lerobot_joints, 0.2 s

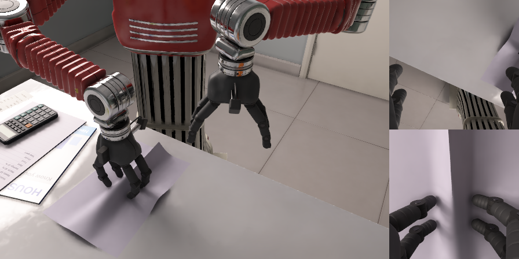R joints 90 13 -96 74 85 -81 -2, 584 -21 15, 1 0 -100, 44 90 0, 45, tips 18 -30 147, 18 31 147, -18 31 147, -18 -33 147. L joints 99 39 -83 91 -89 98 -38, 571 206 170, 0 0 -100, 0 -100 0, 126, tips 18 74 147, 18 -74 147, -18 -74 147, -18 74 147. Torso joints 334. Camera 1118 184 620, -77 -7 -63, -9 100 1
{"right_j1.pos": 90.3, "right_j2.pos": 12.8, "right_j3.pos": -95.6, "right_j4.pos": 73.8, "right_j5.pos": 84.9, "right_j6.pos": -81.0, "right_j7.pos": -2.3, "right_grip.pos": 35, "right_thumb_x.pos": 18.4, "right_thumb_y.pos": -29.6, "right_thumb_z.pos": 146.9, "right_index_x.pos": 18.4, "right_index_y.pos": 30.9, "right_index_z.pos": 146.5, "right_middle_x.pos": -18.4, "right_middle_y.pos": 31.3, "right_middle_z.pos": 146.8, "right_ring_x.pos": -18.4, "right_ring_y.pos": -32.6, "right_ring_z.pos": 146.6, "left_j1.pos": 98.5, "left_j2.pos": 39.0, "left_j3.pos": -82.6, "left_j4.pos": 90.7, "left_j5.pos": -88.9, "left_j6.pos": 98.2, "left_j7.pos": -38.1, "left_grip.pos": 100, "left_thumb_x.pos": 18.4, "left_thumb_y.pos": 74.0, "left_thumb_z.pos": 146.6, "left_index_x.pos": 18.4, "left_index_y.pos": -74.1, "left_index_z.pos": 146.5, "left_middle_x.pos": -18.4, "left_middle_y.pos": -74.1, "left_middle_z.pos": 146.5, "left_ring_x.pos": -18.4, "left_ring_y.pos": 74.1, "left_ring_z.pos": 146.5, "t1.pos": 333.9}

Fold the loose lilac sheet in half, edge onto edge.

{"right_j1.pos": 90.1, "right_j2.pos": 13.0, "right_j3.pos": -95.7, "right_j4.pos": 75.3, "right_j5.pos": 84.7, "right_j6.pos": -81.0, "right_j7.pos": -1.0, "right_grip.pos": 27, "right_thumb_x.pos": 18.4, "right_thumb_y.pos": -23.5, "right_thumb_z.pos": 146.9, "right_index_x.pos": 18.4, "right_index_y.pos": 25.9, "right_index_z.pos": 146.5, "right_middle_x.pos": -18.4, "right_middle_y.pos": 26.4, "right_middle_z.pos": 146.8, "right_ring_x.pos": -18.4, "right_ring_y.pos": -27.5, "right_ring_z.pos": 146.6, "left_j1.pos": 98.5, "left_j2.pos": 39.0, "left_j3.pos": -82.6, "left_j4.pos": 90.7, "left_j5.pos": -88.9, "left_j6.pos": 98.2, "left_j7.pos": -38.1, "left_grip.pos": 100, "left_thumb_x.pos": 18.4, "left_thumb_y.pos": 74.0, "left_thumb_z.pos": 146.6, "left_index_x.pos": 18.4, "left_index_y.pos": -74.1, "left_index_z.pos": 146.5, "left_middle_x.pos": -18.4, "left_middle_y.pos": -74.1, "left_middle_z.pos": 146.5, "left_ring_x.pos": -18.4, "left_ring_y.pos": 74.1, "left_ring_z.pos": 146.5, "t1.pos": 333.7}
